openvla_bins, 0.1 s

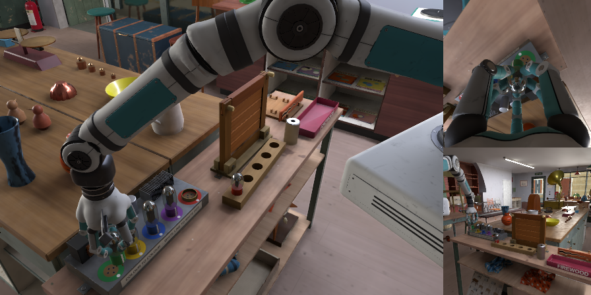R -236 206 762, 1 82 58, -82 -32 47, 30, tips 0 -22 145, 21 -7 145, 13 19 146, -14 18 145, -21 -6 146. Base. Camera 746, 0 -82 -58

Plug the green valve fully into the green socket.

123 129 128 128 130 130 43 128 128 128 128 128 128 128 128 128 128 128 128 128 128 128 128 128 128
